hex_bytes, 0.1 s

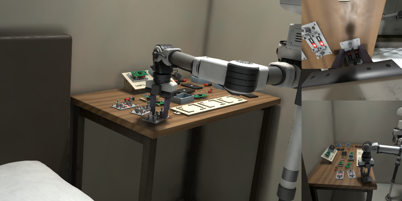R 70 450 1464, 1 100 0, 85 -1 -53, 45. Base. Camera 480, 2 27 96, 100 -9 0

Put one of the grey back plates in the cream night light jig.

8C981D75F8027FE81CA6A800800800
